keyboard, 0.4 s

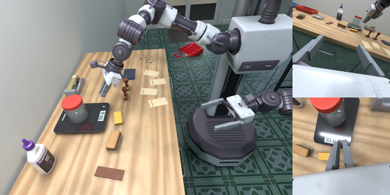R -234 503 564, -53 82 -23, -40 0 92, 11. L 215 524 436, -98 11 -18, -18 0 98, 104. Camera 591, -5 68 73, 100 7 0

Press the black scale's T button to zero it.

R> d22 r55 w10 z53
